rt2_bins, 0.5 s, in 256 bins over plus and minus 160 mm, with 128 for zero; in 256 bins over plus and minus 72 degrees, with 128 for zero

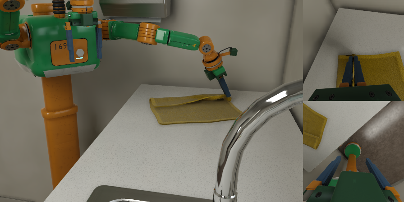R 279 5 1133, 0 0 -100, 0 -100 0, 80. L 415 516 954, 6 51 -86, 93 -34 -14, 4. Camera 1197 -338 1341, -79 51 -35, 54 84 0

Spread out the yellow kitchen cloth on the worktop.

0 128 128 128 128 128 128 0 133 128 118 128 129 126 239
